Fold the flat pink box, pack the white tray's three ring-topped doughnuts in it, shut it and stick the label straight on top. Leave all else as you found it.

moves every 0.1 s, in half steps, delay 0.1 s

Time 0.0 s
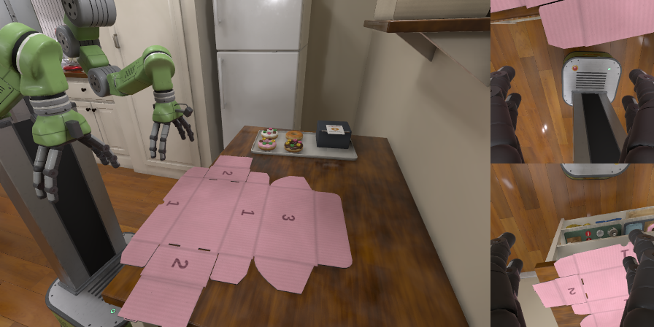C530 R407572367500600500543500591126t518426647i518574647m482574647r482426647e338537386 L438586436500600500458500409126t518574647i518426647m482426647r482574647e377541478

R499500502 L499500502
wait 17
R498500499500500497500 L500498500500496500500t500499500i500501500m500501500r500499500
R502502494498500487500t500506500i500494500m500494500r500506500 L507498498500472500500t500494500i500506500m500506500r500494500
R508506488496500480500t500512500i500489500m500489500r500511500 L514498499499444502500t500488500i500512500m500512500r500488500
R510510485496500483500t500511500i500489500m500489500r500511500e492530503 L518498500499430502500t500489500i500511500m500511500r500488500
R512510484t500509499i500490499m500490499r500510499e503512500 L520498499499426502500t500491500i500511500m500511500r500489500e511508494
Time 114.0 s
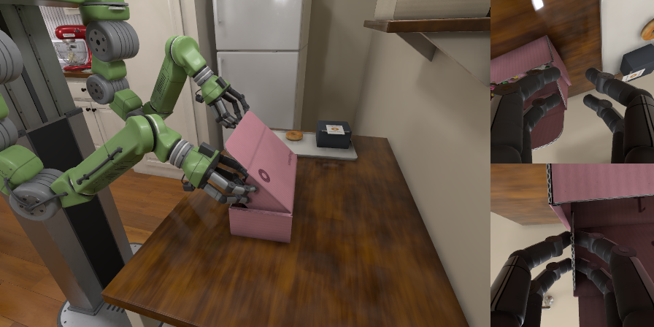C530 R499580361586547479526496596000t518495646i518507646m482508646r482495645e377586371 L492564440559580494551468580028t519522647i518478647m482478647r482522646e408572462

Ri500469480r500526484 L497426442523572485500
L494440427525570477500
L486464412529566472500
L480486398536560468500e495514472
Re499498502 L479502387539554467500e493522465
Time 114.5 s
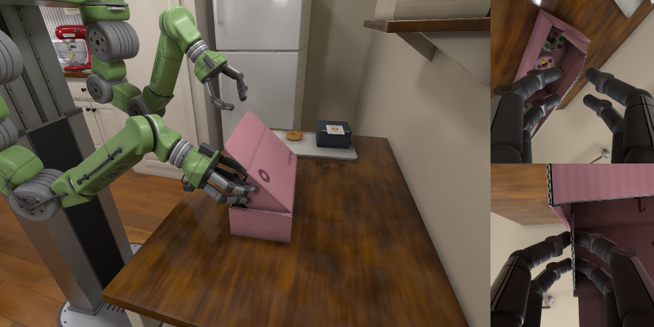C530 R499580361586547479526496596000t518495646i518507646m482508646r482495645e377586371 L491547424560576477579446527028t519522647i518478647m482478647r482522646e413562459

L482512379536546470500
R500502500 L497518402525534477500
L519532445
L533536481
L532532496498500499500
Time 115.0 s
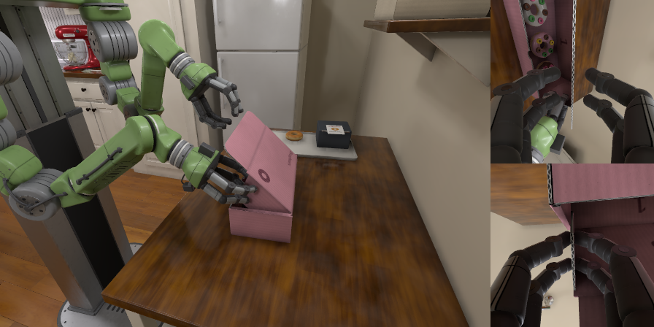C530 R499580361586547479526496596000t518495646i518507646m482508646r482495645e377586371 L490551399568569474567428484028t519522647i518478647m482478647r482522646e412566451

L523522498
hold
hold
hold
L499500502
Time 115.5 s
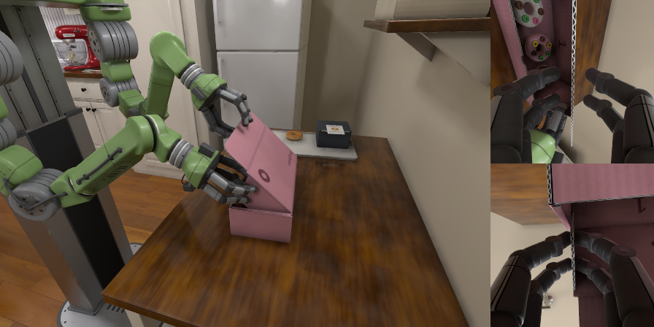C530 R499580361586547479526496596000t518495646i518507646m482508646r482495645e377586371 L495556398568569474567428484028t519522647i518478647m482478647r482522646e414569450

hold
L502502501
L502502501
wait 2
R497500500t500516492i500474484m500476486r500521488 Lt500498500i500502500m500503500r500498500
R496500502t500506497i500489495m500490496r500508496 Lt500495500i500505500m500506500r500496500
R499500502500500506500t500499500i500501500m500501500r500499500 Lt500495500i500505500r500496500
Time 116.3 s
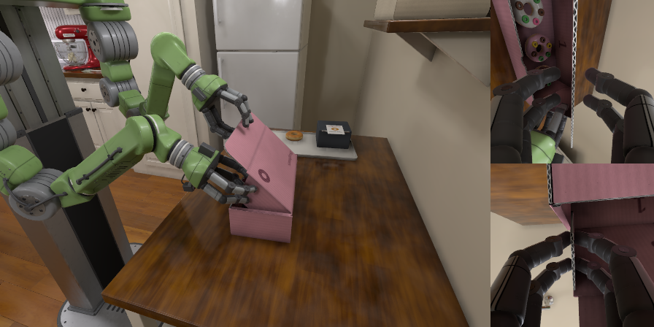C530 R499580361586547479526496596000t518494646i518507646m482508646r482495645e377586371 L495556398568569474567428484027t519522647i518479647m482478647r482522646e414569451

R500500500501500511500i500501500 Lt500495500i500505500m500506500r500496500
R497498500501500514500t500499500i500502500m500502500r500499500 Lt500495500i500505500m500506500r500496500
R488492505501500517500t500499500i500502500m500502500r500498500 Lt500495500i500505500m500506500r500496500
R451468514499498520500t500495500i500505500m500504500r500495500 Lt500495500i500505500m500506500r500496500
R415446516495496525500t500491499i500507500m500508499r500491500 Lt500501500i500505500m500506500r500496500
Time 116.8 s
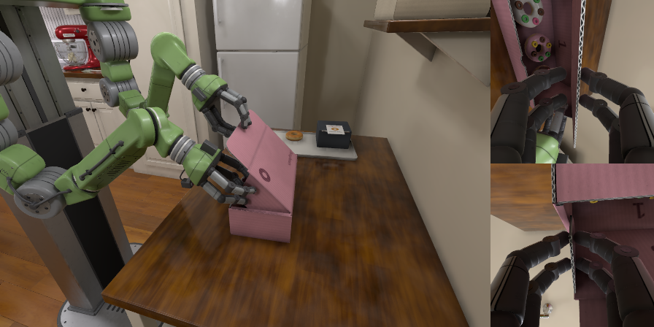C530 R498580361581555479527498596003t518491646i518510646m482511647r482492645e381584371 L495556398568569474567428484012t519514647i518486647m482487647r482516646e414569451

R405448482486490535500t500491500i500507500m500506500r500492501 Li500505500m500506500r500496501
R420464439479482546500t500495500r500494501 Li500505500m500506500r500496501
R451476413480474551500 Li500506500r500500499
R483482409485470551500 Lt500488495i500515492m500515492r500484492
R542488420497470540500 Lt500477489i500528482m500528481r500469482
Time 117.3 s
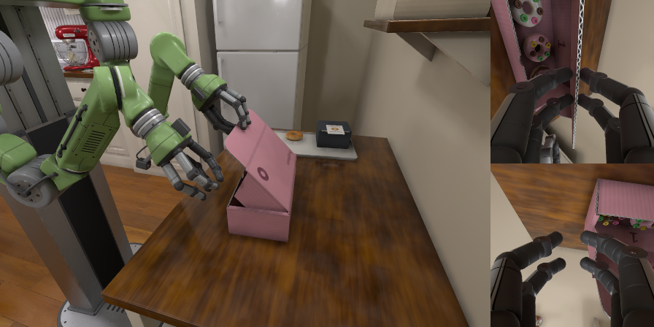C530 R479570353562576480512516598020t518482646i518517646m482517646r482483646e383574370 L495556398568568474567427484005t519515647i518493647m482495647r482513648e414569451

R594494433509474526500r500499500 Lt500471483i500534472m500536470r500460472
R615496446516476521500 Lt500473484i500533474m500535472r500462474
R616496454519478521500
R612498480519480521500 Li500532475
R616504518519482521500
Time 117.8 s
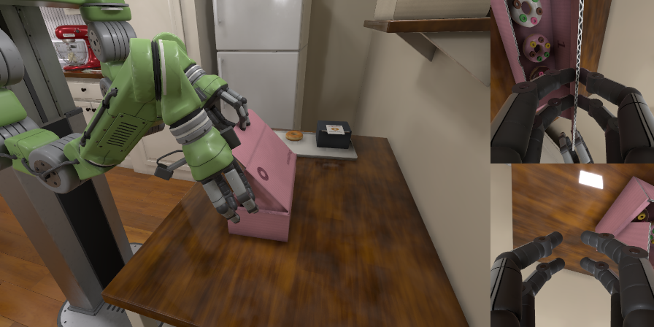C530 R499570336541591499484508598020t518482646i518518646m482517646r482482646e413556358 L495556398568568474567427484000t519510645i518498644m482498645r482510645e414569451

R610510563514488517500e605430498 Le501502498
R595514598510494513500
R579518620506498511500 L500498503496500486500
R572520628505500510500 L505496504490498457500
R572524628503500508500 L505498504487498436500
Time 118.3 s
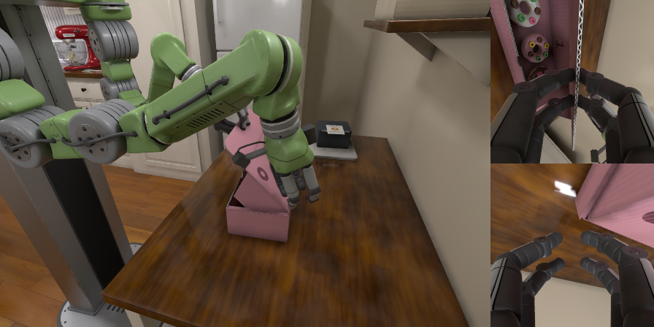C530 R525573352524596514475492596020t518482646i518518646m482517646r482482646e438540358 L496556398570566473565425485000t519510645i518498644m482498645r482510645e413571451

R569530625505500507500 L499502504485498429500
R551552612503500505500 L496506502484500433500i500532477m500533475
R520582591 L494508500486502440500
R496582560i500501501 L493514499491502455500r500461473
R488552529 L489518498497502473500
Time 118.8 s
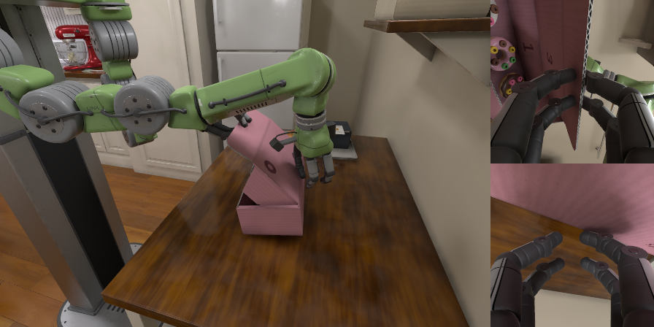C530 R538584380517597517475487596018t518482646i518516645m482517646r482482646e451534370 L497556399594518470517402497000t519511646i518498644m482499644r482512646e395586467

R491514511i500503501 L490526497498502487500
Ri500503501 L491534498i500531477r500459471
R496502502 L496540499
Ri500504501 L500546500503500500500t500473483i500530478m500532476
L506554500503500505500
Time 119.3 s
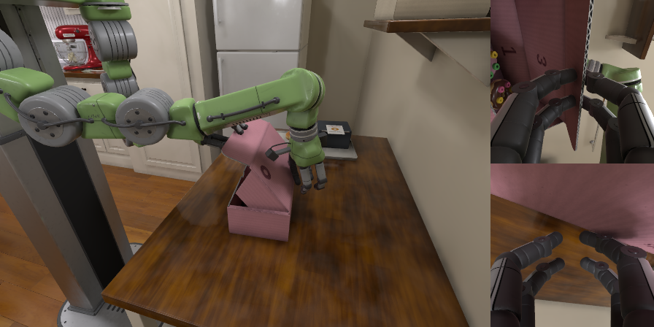C530 R537590384518597517475488596018t518482646i518516646m482517646r482482646e449539372 L495562399595505468505400500000t519511646i518499643m482499644r482511646e390588474

R500504500 L510558498i500529479r500461473
Ri500506501 L513548498502500507500
Lt500474485i500532477m500536473r500464476
Ri500506502 Lt500475486i500533476m500538471
Ri500507502 L504514498500498506500
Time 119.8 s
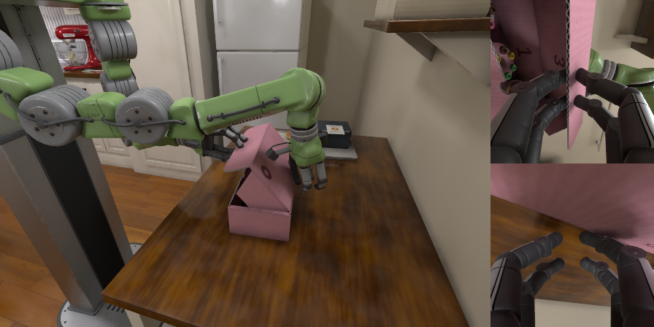C530 R537590384518597517476487596019t518482646i518516646m482517646r482482646e449539372 L495570399594506468506400498000t519509644i518496645m482496646r482509644e389589475

hold
L506514500
Ri500507502 L503516500503500515500t500487494i500519489m500522487r500480490
R499504502 L499522502505498528500t500499500i500501500m500501500r500499500
L499526502509498539500t500501500i500499500m500499500r500501500
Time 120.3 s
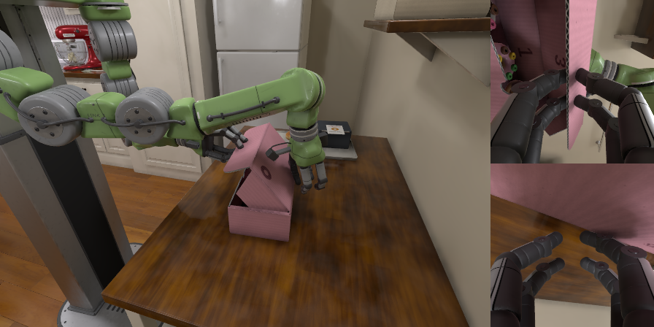C530 R537590384518597517476488596019t518482646i518517646m482517646r482482646e449539372 L495570399594508468508400498000t519510644i518496645m482495647r482509645e389589475

Ri500507501 L503528500510500543500t500501500i500499499m500500499r500501500
Ri500507501 L504528498510498543500t500502499i500500498m500501498r500502500
L504534495512494544500t500502500i500501498m500502498r500502501
L507536492513494546500t500509502i500491498m500493497r500510502
L509534489512496547500t500511503i500490497m500491496r500512503
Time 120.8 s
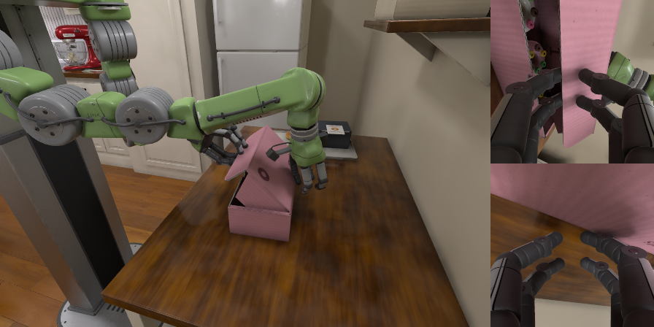C530 R537590384518597517476488596019t518482646i518517646m482517646r482482646e450539372 L494575399588539473538408491012t518515644i518487648m482485649r482513644e395586468

R497502503i500508502 L510528488511498546500t500511503i500492496m500493495r500512503
R497494503 L503516490512498542500t500508502i500495500m500495499r500504501
R492482503 L498512493510498532500t500506501i500499501m500499501r500498500
R482470506 L498508496506500521500
R472462508
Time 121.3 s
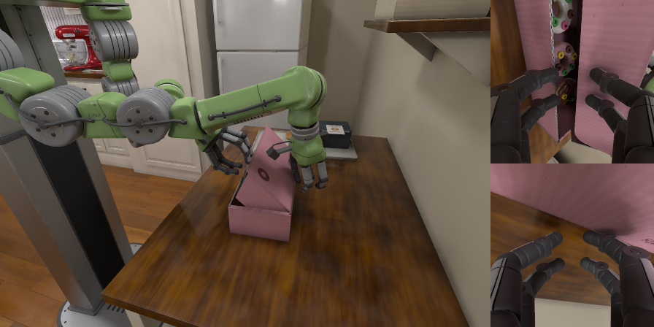C530 R537589384518597517475487596024t518482646i518521648m482517646r482482646e449538372 L495582397572567481566426486035t519528647i518477646m482477646r482525647e406581456

R460458510i500503500 Lt499501501
R455460509i500501500 L500504500500500506500
R455466509 L501502498t499500501
R462476510i500501500 L504502498500500506500t500500501
R472490508i500501501 Lt500500501
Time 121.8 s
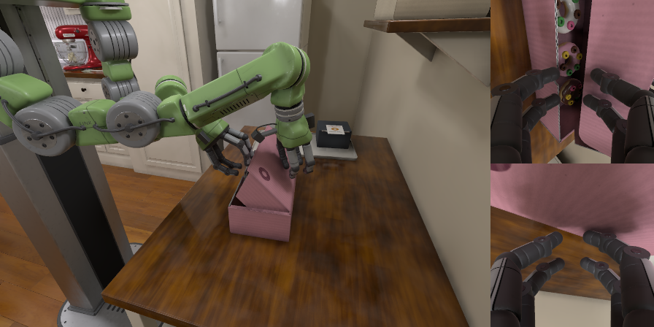C530 R528578386519597517476488596022t518482646i518520647m482517646r482482646e443541373 L495582397568571482569429485034t518528647i518478646m482478646r482522647e408580455

R480502504 L498510499500502503500t500501501
R483512504 L493522502
R483518504 L490532502
R482522506e486510501 L487538502e493510508
R486518504i500505502 L489530501t501505501
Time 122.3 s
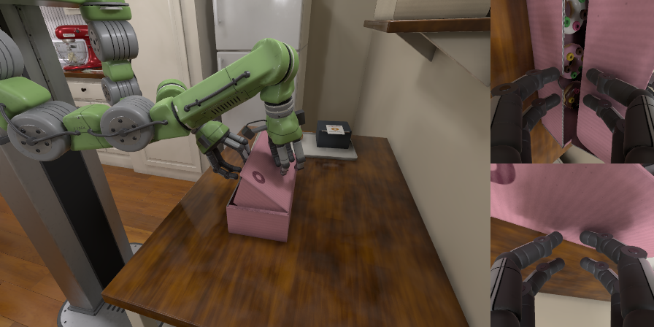C530 R524578387519597517476488596019t518482646i518517646m482517646r482482646e439544373 L494586397567572482570431485030t518523647i518478646m482478646r482522647e406581456

R490514502 L493516502t501500500
Ri500507502 Lt500496499i500504499m500505499r500496499
Lt500492497i500509497m500510497r500491497
Ri500507502 Lt500492498i500511497m500512497r500491497
Ri500507502 Lt500496499i500506498m500506498r500497499
